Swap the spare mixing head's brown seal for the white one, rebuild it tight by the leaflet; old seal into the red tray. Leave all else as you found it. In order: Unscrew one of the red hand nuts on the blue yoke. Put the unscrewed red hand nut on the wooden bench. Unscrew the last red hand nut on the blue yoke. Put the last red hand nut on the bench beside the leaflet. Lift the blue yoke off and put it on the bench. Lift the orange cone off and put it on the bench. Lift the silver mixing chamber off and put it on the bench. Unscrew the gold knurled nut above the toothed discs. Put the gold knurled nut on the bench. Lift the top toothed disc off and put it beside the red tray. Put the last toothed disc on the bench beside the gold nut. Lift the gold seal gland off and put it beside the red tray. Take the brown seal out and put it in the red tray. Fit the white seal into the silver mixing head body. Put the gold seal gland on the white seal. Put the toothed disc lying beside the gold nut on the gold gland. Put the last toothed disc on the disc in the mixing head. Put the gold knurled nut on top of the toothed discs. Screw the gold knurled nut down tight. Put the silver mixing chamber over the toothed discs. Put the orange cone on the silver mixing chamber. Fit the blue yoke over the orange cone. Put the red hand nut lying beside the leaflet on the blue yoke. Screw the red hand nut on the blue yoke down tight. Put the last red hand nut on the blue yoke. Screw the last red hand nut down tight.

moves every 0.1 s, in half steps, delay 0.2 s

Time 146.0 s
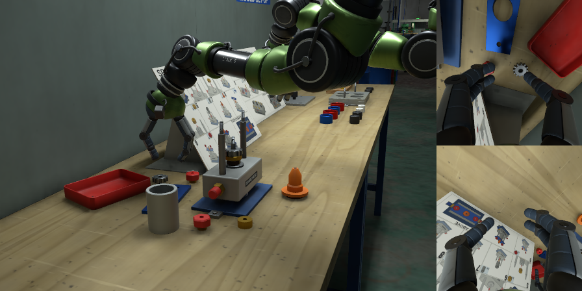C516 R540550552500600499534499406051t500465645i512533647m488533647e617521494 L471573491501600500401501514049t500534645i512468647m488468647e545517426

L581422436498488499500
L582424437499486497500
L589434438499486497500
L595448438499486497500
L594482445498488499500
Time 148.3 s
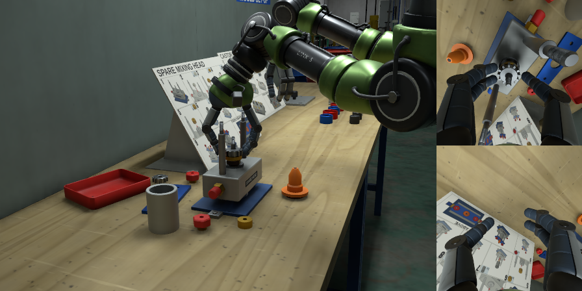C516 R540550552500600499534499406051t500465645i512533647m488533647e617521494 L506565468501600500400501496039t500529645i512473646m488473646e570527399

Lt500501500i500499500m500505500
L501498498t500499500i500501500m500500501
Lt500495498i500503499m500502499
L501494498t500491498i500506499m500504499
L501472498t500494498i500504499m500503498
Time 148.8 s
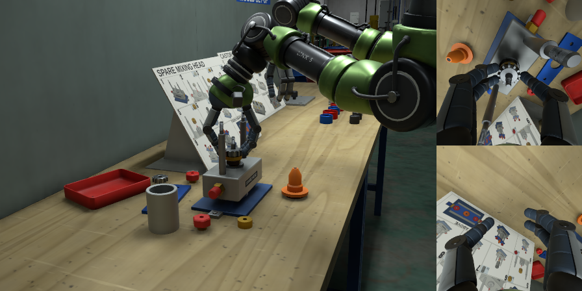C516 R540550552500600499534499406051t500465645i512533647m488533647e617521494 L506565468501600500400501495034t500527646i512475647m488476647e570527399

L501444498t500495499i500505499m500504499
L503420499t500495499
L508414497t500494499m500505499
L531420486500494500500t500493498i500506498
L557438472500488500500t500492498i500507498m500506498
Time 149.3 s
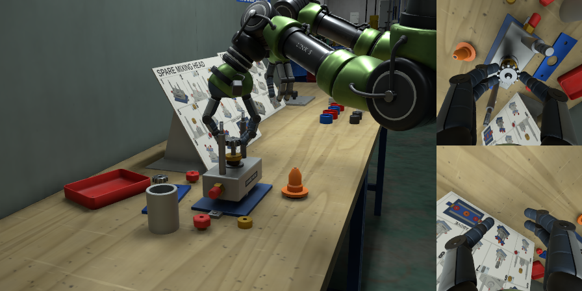C516 R540550552500600499534499406051t500465645i512533647m488533647e617521494 L506558468501600500400501495032t500525645i512475646m488476646e569527400

L584466453500480500500
L589496438500474500500
L555528420500472500500
L506554410498470499500
L464568406499472497500
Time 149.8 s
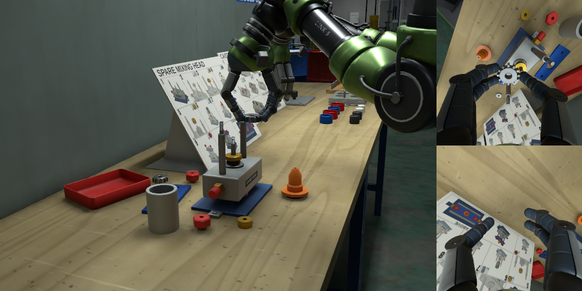C516 R540550552500600499534499406051t500465645i512533647m488533647e617521494 L518546462500600501401501485031t500525645i512476646m488476646e573528396

L444572408499474497500
L438572411500474500500
L438572411499474502500
L438572411499474502500
L438572411499476502500
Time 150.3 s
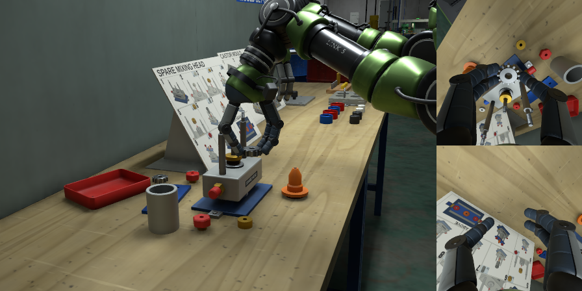C516 R540550552500600499534499406051t500465645i512533647m488533647e617521494 L513560443502600501406502465031t500525645i512476646m488476646e582527384

L439574414499476502500
L443576418499478502500
L454578437499482502500
L469578457
L486566478498494504500
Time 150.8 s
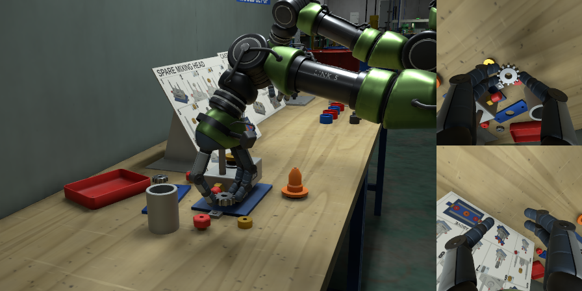C516 R540550552500600499534499406051t500465645i512533647m488533647e617521494 L499576424502600501414502448031t500525645i512476646m488476646e586527386

L495548491
L501524498
hold
hold
hold
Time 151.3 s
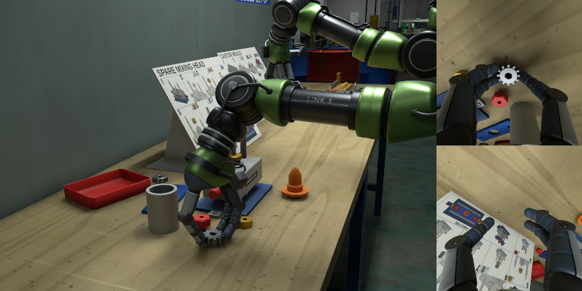C516 R540550552500600499534499406051t500465645i512533647m488533647e617521494 L495589418501600500417501444031t500525645i512476646m488476646e586527387

L503500499t500494499i500505499m500505499
Lt500498500i500502500m500502500
Lt500501500i500499500m500499500
L500498500t500502500i500498500m500498500
Lt500503500i500497500m500497500
Lt500504500i500496500m500496500
Lt500506500i500494500m500494500
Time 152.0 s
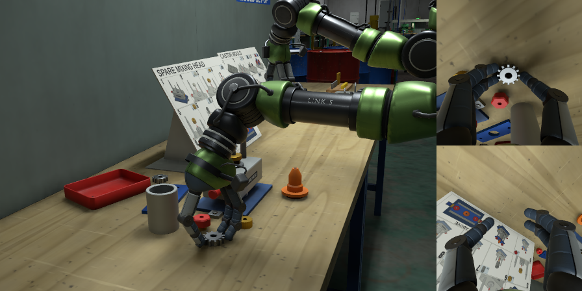C516 R540550552500600499534499406051t500465645i512533647m488533647e617521494 L495590418500600500417501444035t500527645i512474647m488475646e586527387

hold
L503498499t500504500m500496500
hold
hold
hold
hold
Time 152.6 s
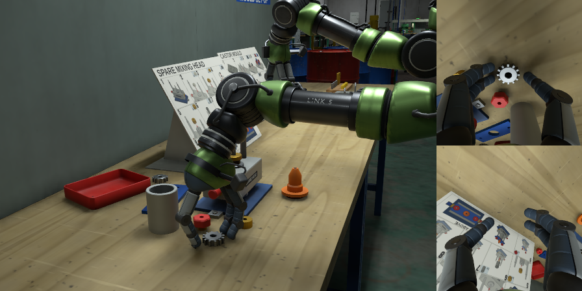C516 R540550552500600499534499406051t500465645i512533647m488533647e617521494 L495589418501600500417501444049t500533645i512468647m488468647e586527387

hold
L503494499
L506470505500502500500
L515442516500506500500
L531424539500512500500
L547422560501518498500
L560426579501522498500
L566428586501524498500
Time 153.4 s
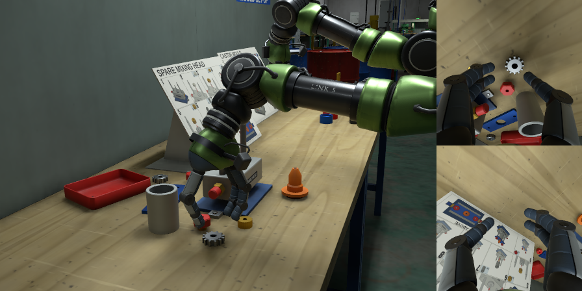C516 R540550552500600499534499406051t500465645i512533647m488533647e617521494 L498580422500600500415500447049t500534645i512468647m488468647e586527386

L569430589500526500500
L570430592500526500500
L570430592501526498500
L568430591501526498500
L557432595501528498500
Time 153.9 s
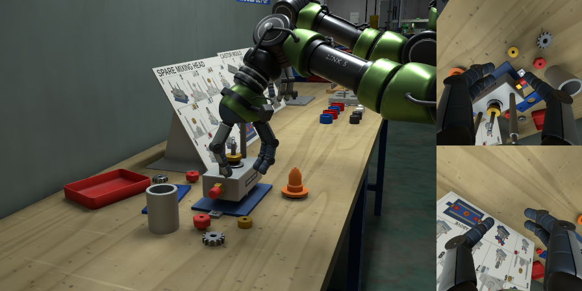C516 R540550552500600499534499406051t500465645i512533647m488533647e617521494 L512565441500600500407500464049t500534645i512468647m488468647e584527383

L537436597501530498500
L488452592501530498500
L441474579501530498500
L418510559501524498500
L424540540503518499500
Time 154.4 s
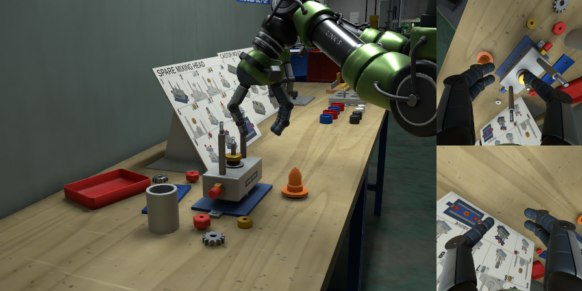C516 R540550552500600499534499406051t500465645i512533647m488533647e617521494 L519552461500600499401500485049t500534645i512468647m488468647e575528392

L450564521502510501500
L477574507
L496564500
L504550497
L503526499502500501500
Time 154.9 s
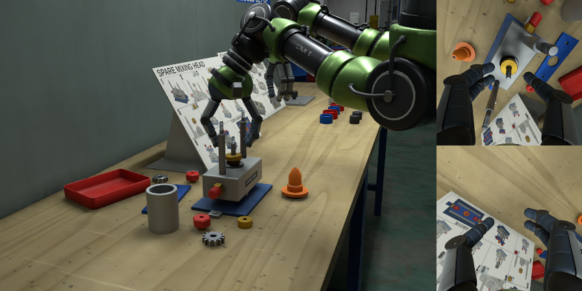C516 R540550552500600499534499406051t500465645i512533647m488533647e617521494 L506562468501600499400501495049t500534645i512468647m488468647e570527400

L501512498
hold
hold
hold
hold
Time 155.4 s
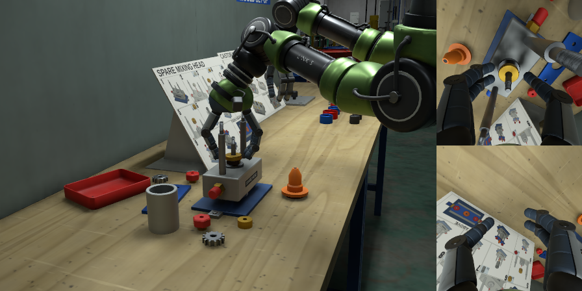C516 R540550552500600499534499406051t500465645i512533647m488533647e617521494 L506567468501600500400501495049t500534645i512468647m488468647e571527399

hold
L503502499t500495500i500505500m500505500
L503504499
Lt500495500i500505500m500505500
Lt500495500i500505500m500505500
Lt500495500i500505500m500505500
Lt500495500i500505500m500505500
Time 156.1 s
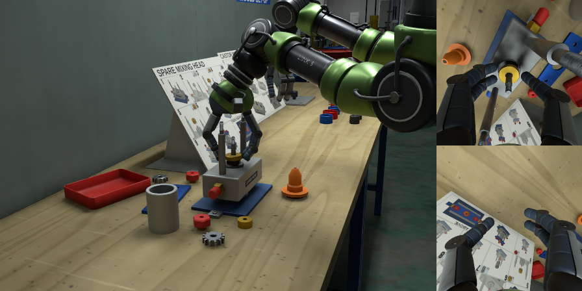C516 R540550552500600499534499406051t500465645i512533647m488533647e617521494 L506568468501600500400501495039t500529646i512472647m488473647e571527398

Lt500495500i500505500m500505500
Lt500500499i500505500m500505500
Lt500499500i500501500m500501500
Lt500495499i500503499m500503499
Lt500490497i500504498m500504498
L501496498t500489497i500506498m500506498
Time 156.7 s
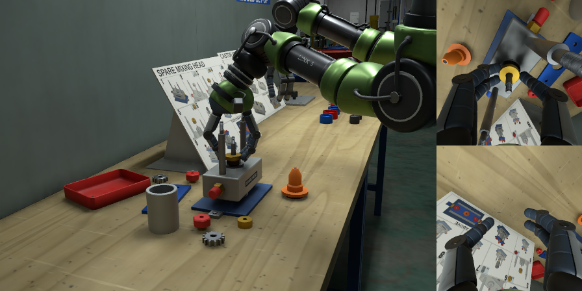C516 R540550552500600499534499406051t500465645i512533647m488533647e617521494 L506568468501600500400501495031t500526646i512478647m488478647e571527398

L501472498t500491497
L501444498i500507498m500507498
L503422499
L500416500
L488418497500496500500
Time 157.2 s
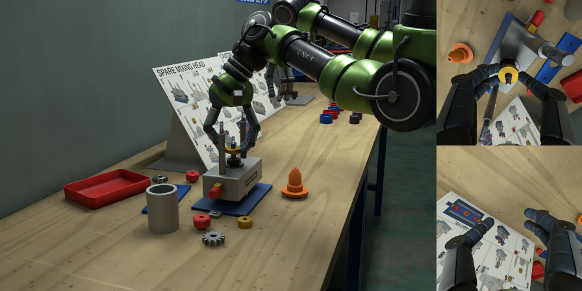C516 R540550552500600499534499406051t500465645i512533647m488533647e617521494 L506562468501600500400501495028t500523645i512478646m488478646e571527399

L470430493500492500500
L439468485500484500500
L413510479498476499500
L395544473498470499500
L392556472500468500500
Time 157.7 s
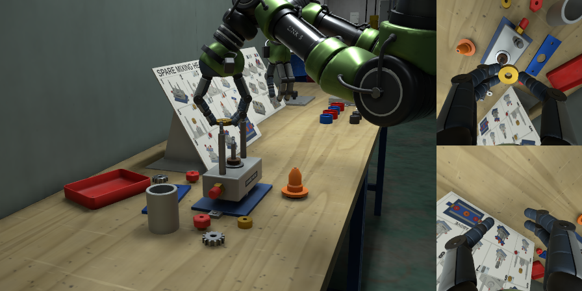C516 R540550552500600499534499406051t500465645i512533647m488533647e617521494 L500549467501600501401501489028t500523645i512478646m488478646e566527404

L391558473501468503500
L391558473501468503500
L391558473499470502500
L391558473499470502500
L391558473499470502500
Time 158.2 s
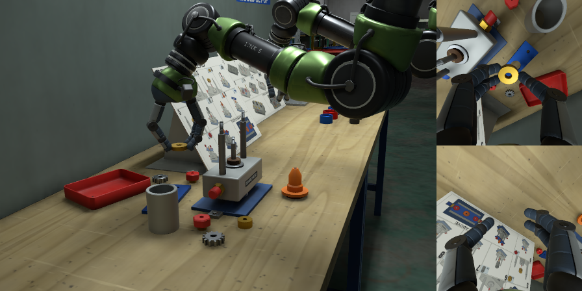C516 R540550552500600499534499406051t500465645i512533647m488533647e617521494 L476561461502600500406502466028t500523645i512478646m488478646e556524410

L391560473501468503500
L397564474501470503500
L409568477501474503500
L435574483501482503500
L462574491501488503500
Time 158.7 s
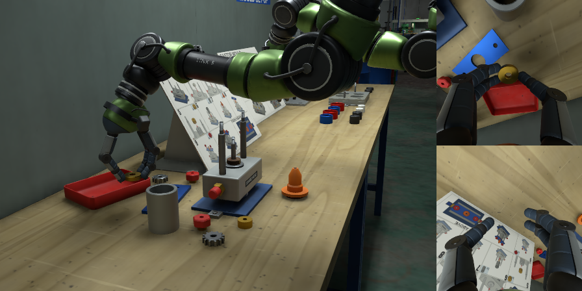C516 R540550552500600499534499406051t500465645i512533647m488533647e617521494 L452575455502600501416502446028t500523645i512478646m488478646e540518416

L486564496
L498546499
L503524499
hold
hold
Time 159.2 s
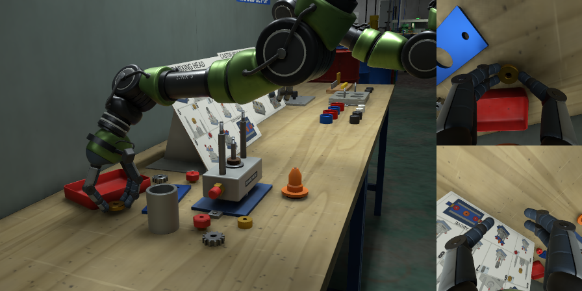C516 R540550552500600499534499406051t500465645i512533647m488533647e617521494 L445589453501600501420501440028t500523645i512478646m488478646e531513419

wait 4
L502496501
hold
hold
Lt500496499i500504499m500504499
Lt500501500i500501500m500501500
Lt500502500i500498500m500498500
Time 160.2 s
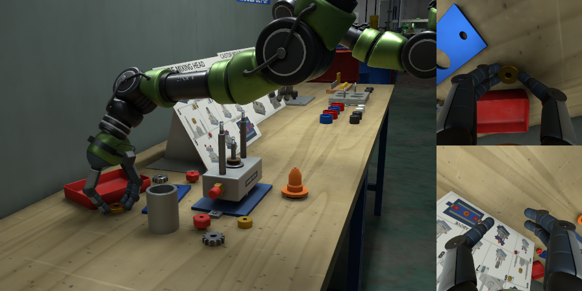C516 R540550552500600499534499406051t500465645i512533647m488533647e617521494 L445589454501600501420501440028t500523645i512478646m488478646e531513420

Lt500502500i500497500m500497500
Lt500503500i500496500m500496500
Lt500506500i500492500m500492500
Lt500506500
hold
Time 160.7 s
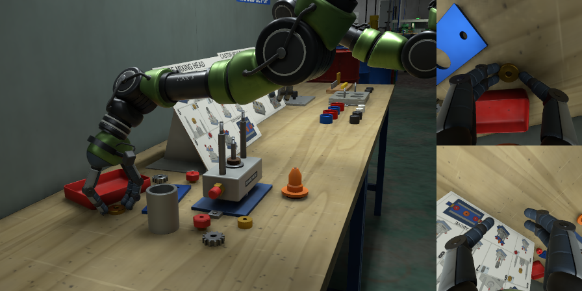C516 R540550552500600499534499406051t500465645i512533647m488533647e617521494 L445589454501600501420501440035t500527645i512475647m488475647e531513420

hold
Lt500501500
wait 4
L508482502500502500500
L516452503500504500500
L539428507500510500500
L567420513501518498500
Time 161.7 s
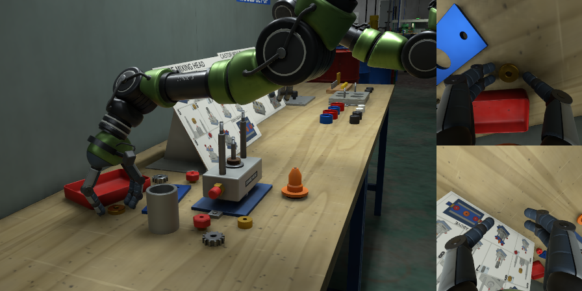C516 R540550552500600499534499406051t500465645i512533647m488533647e617521494 L445589454501600501420501440046t500532645i512468647m488469647e531513419

L594424520500526496500
L610428525500530496500
L616430525500532496500
L618432526501532494500
L618432526501532494500
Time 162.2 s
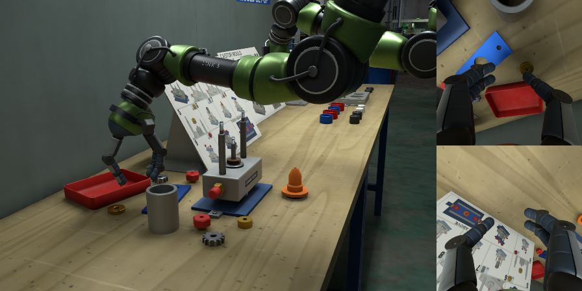C516 R540550552500600499534499406051t500465645i512533647m488533647e617521494 L459573457502600501412502452046t500532645i512468647m488469647e544520415

L618432526501534494500
L618432526503534495500
L618432526503534495500
L616442525503532495500
L612460524500530496500
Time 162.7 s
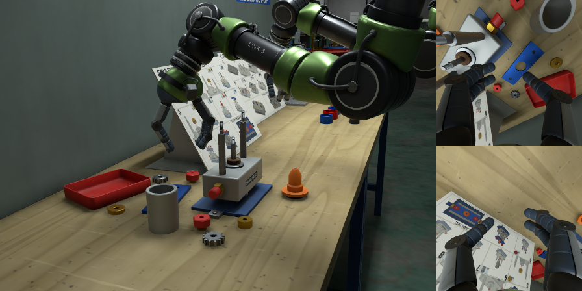C516 R540550552500600499534499406051t500465645i512533647m488533647e617521494 L484559463505600501403505474046t500532645i512468647m488469647e558525409

L591496518500524496500
L557538511500516496500
L524570505
L508584502
L503578499
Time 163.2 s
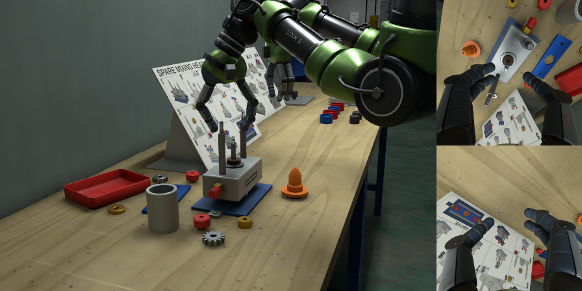C516 R540550552500600499534499406051t500465645i512533647m488533647e617521494 L505553468507600500400507494046t500532645i512468647m488469647e567527404

L503560499
L501538498
L501518498
hold
hold
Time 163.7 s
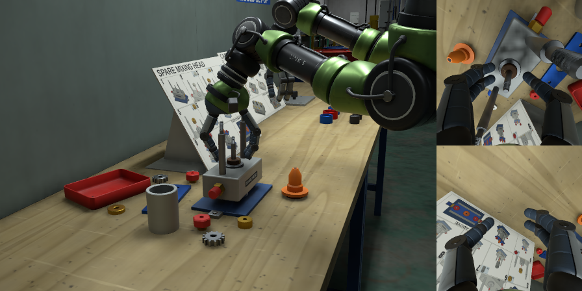C516 R540550552500600499534499406051t500465645i512533647m488533647e617521494 L506568468508600500400508495046t500532645i512468647m488469647e569527400

hold
hold
L503498499
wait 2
L501502498t500496500i500505500m500505500
L501504498
Lt500496500i500505500m500505500
L503502499t500496500i500505500m500505500
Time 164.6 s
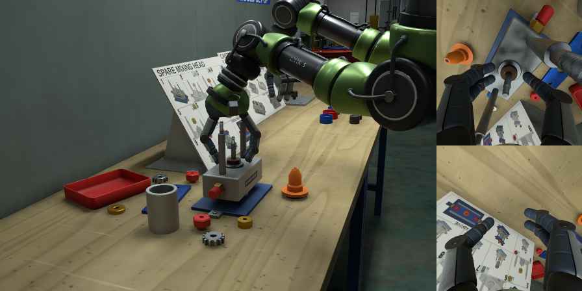C516 R540550552500600499534499406051t500465645i512533647m488533647e617521494 L506569468508600500400508495045t500531645i512469647m488469647e569527400

Lt500496500i500505500m500505500
Lt500496500i500505500m500505500
Lt500496500i500505500m500505500
Lt500501500i500505500m500505500
Li500505500m500505500
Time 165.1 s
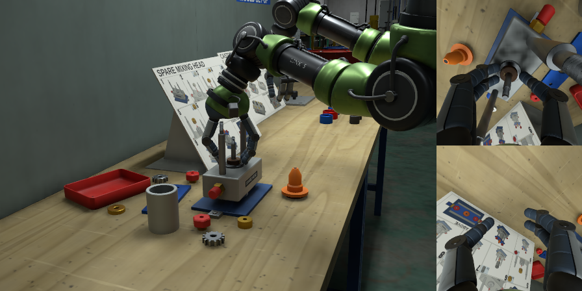C516 R540550552500600499534499406051t500465645i512533647m488533647e617521494 L506570468508600500400508495031t500525645i512477647m488477647e569527400

Li500502500m500501500
Lt500496499i500502499m500502499
Lt500493498i500504498m500504498
Lt500493499
Li500503499m500503499
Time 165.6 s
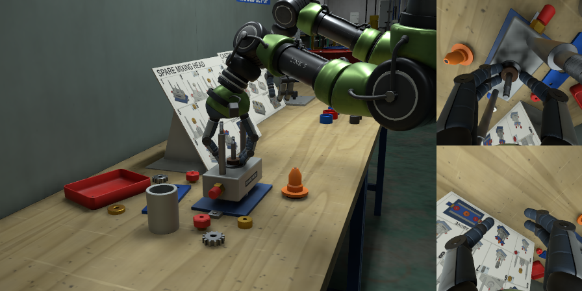C516 R540550552500600499534499406051t500465645i512533647m488533647e617521494 L506570468508600500400508495027t500525645i512480647m488481647e569527400

L501498498
Li500503499
Lm500503499
L503496499i500504499
hold
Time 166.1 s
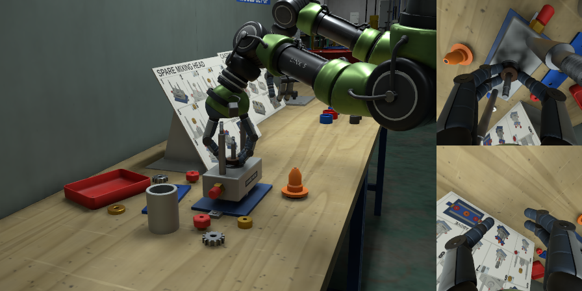C516 R540550552500600499534499406051t500465645i512533647m488533647e617521494 L506570468508600500400508495023t500522645i512481646m488482646e569527400

L503492499
L501470498
L501442498
L500422500
L501414498
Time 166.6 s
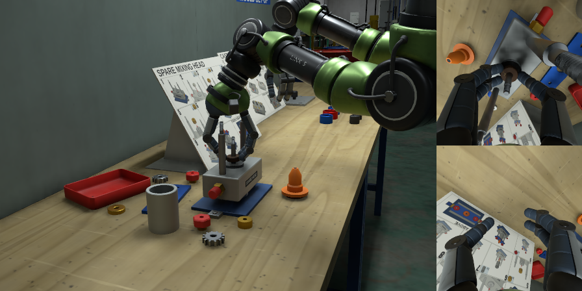C516 R540550552500600499534499406051t500465645i512533647m488533647e617521494 L506567468508600500400508495023t500522645i512482646m488482646e569527400

L500412500
L493414501
L464440505499502502500
L432474513
L405514520499502502500
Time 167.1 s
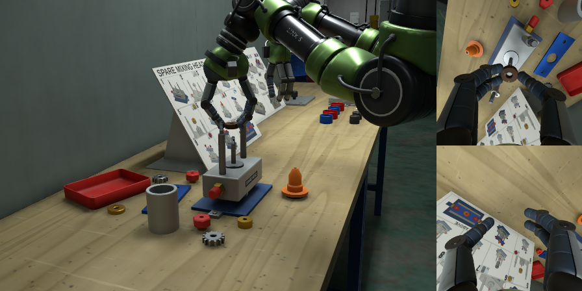C516 R540550552500600499534499406051t500465645i512533647m488533647e617521494 L505549469508600501400508495023t500522645i512482646m488482646e566527404

L392538523501502503500
L386552522500504504500
L386556522502504505500
L386558522502504505500
L388558523502502505500
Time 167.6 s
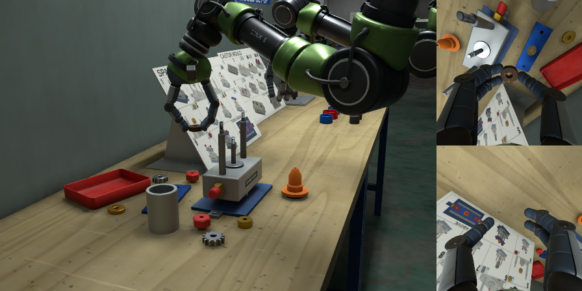C516 R540550552500600499534499406051t500465645i512533647m488533647e617521494 L484554473507600500400507497023t500522645i512482646m488482646e556524413

L386560522501502507500
L385558524501504507500
L387560525t500495499i500503500m500503500
L390556524502504505500
L400552520
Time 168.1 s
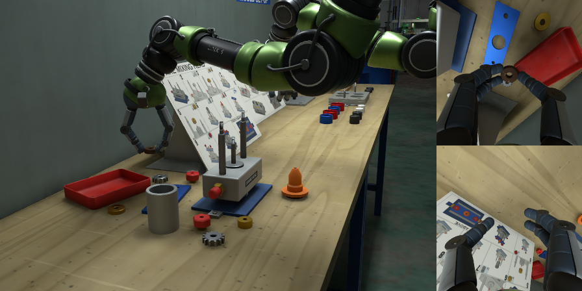C516 R540550552500600499534499406051t500465645i512533647m488533647e617521494 L459567478504600500400504500023t500522645i512482646m488482646e542517421

L413544517502502505500
L435534512i500505499m500505499
L458522509500502504500
L480510506
hold
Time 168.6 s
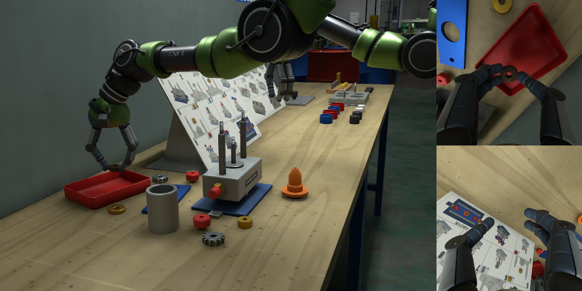C516 R540550552500600499534499406051t500465645i512533647m488533647e617521494 L439577481502600500400502501022t500521645i512482647m488482647e525505430

hold
hold
hold
hold
hold
L500518491
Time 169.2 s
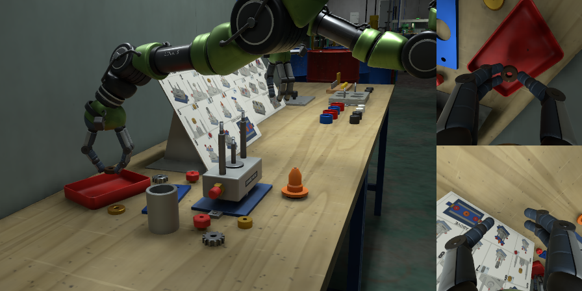C516 R540550552500600499534499406051t500465645i512533647m488533647e617521494 L437578482501600500400501502022t500522645i512482647m488482647e522502432

L498536486502498501500
L497546483500496500500
L496544485
L497532488500498500500
L500524491
hold
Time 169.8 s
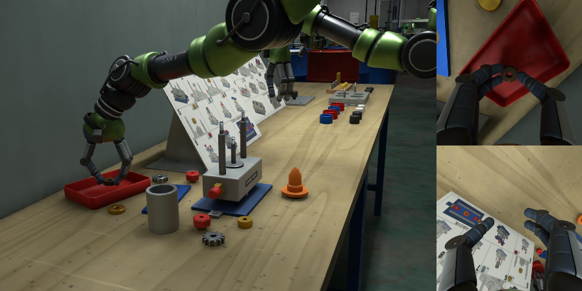C516 R540550552500600499534499406051t500465645i512533647m488533647e617521494 L436585480501600500400501500022t500522645i512482647m488482647e520499432

hold
L504498497
hold
hold
hold
hold
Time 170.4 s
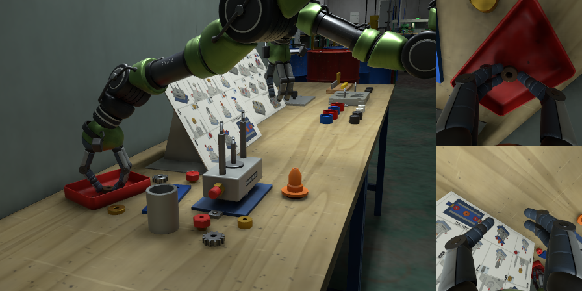C516 R540550552500600499534499406051t500465645i512533647m488533647e617521494 L435589479501600500400501500022t500522645i512482647m488482647e518497433

hold
L504496497
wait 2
R489520482 L504496497t500498499i500502499m500502499
R473544463 Lt500499500i500501500m500501500
R458570443 Lt500501500i500498500m500498500
R450580432 L504496497t500503500i500497500m500497500
R447584429 Lt500504500i500496500m500496500
R445586428 L504492497500498500500t500508500i500490500m500490500
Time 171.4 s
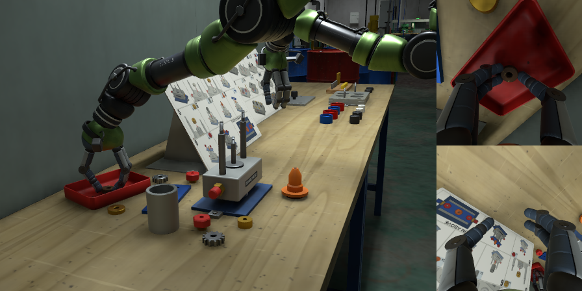C516 R536556547500600499534499406051t500465645i512533647m488533647e617521492 L436588479501600500400501500024t500523645i512481647m488482647e518497433

R445584428 L505476498500488500500t500511500i500487500m500487500
R447584429 L505456498500476500500t500508500
R454576437 L504436500499464502500
R461564446 L503424499499458502500
R472546461 L503424499499458502500
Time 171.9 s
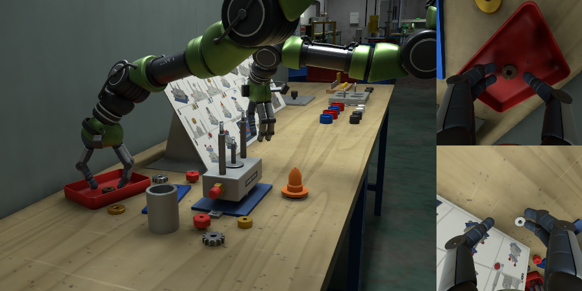C516 R524575532501600500534499406051t500465645i512533647m488533647e612520488 L436585479501600500400501494047t500533645i512469647m488469647e519499432

R480530471 L503430499500462500500
R492516485 L503444499500470500500
L503458499500478500500
L504476500
L504488500498494499500
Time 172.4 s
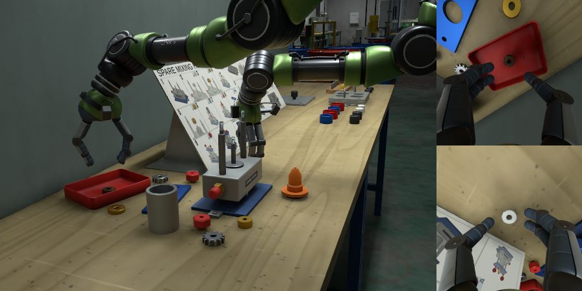C516 R518585523500600500534499406051t500465645i512533647m488533647e607518486 L436571479500600501406500466051t500534645i512466647m488467647e521500433

hold
hold
hold
hold
hold
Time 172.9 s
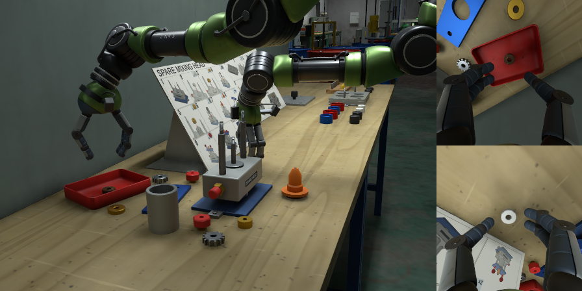C516 R518586523500600499534499406051t500465645i512533647m488533647e607518486 L436568479500600500408500460051t500534645i512466647m488467647e520499434

R502496501
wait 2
R500514500t500505500i500495500m500495500
R499530502
R499528502t500505500i500495500m500495500
R499514502t500505500i500495500m500495500
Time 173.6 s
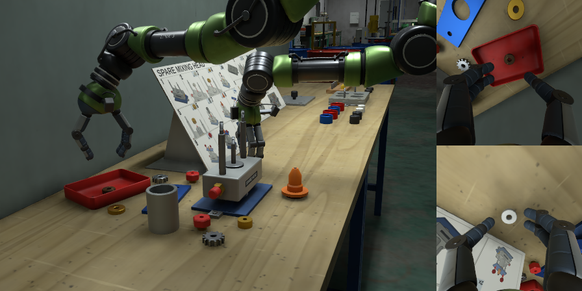C516 R518587523500600499534499406047t500467646i512531647m488531647e607518486 L436568479500600500408500460051t500534645i512466647m488467647e520499434

Rt500505500i500495500m500495500
Rt500505500i500495500m500495500
Rt500505500i500495500m500495500
R504500497498500499500t500505500i500495500m500495500
Rt500505500i500495500m500495500
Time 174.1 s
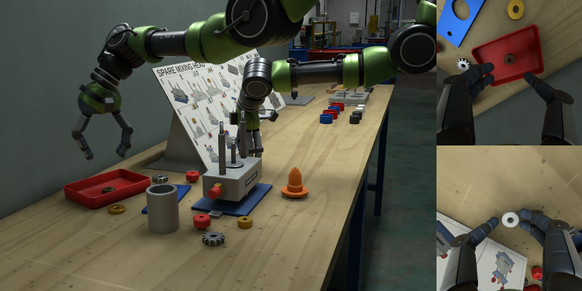C516 R517589524500600500534500406033t500474646i512524647m488524647e606517486 L436568479500600500408500460051t500534645i512466647m488467647e520499434

Rt500505500i500495500m500495500
Rt500505500i500495500m500495500
Rt500501500i500499500m500499500
Rt500504499i500497499m500498499
R503498499t500506497i500496498m500496498
R502474496
R495444491500498500500t500507498i500495499m500495499
R482420472500494500500t500506499i500495499
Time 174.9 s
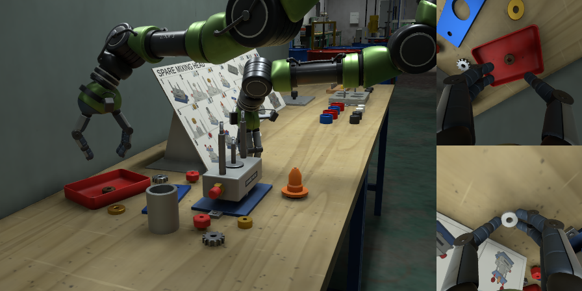C516 R517589524500600499534499406023t500479646i512519647m488519647e606517486 L436568479500600500408500460051t500534645i512466647m488467647e520499434

R470414451500492500500
R456418429500488500500
R446424417500486500500
R442428411500484500500
R440428410500484500500
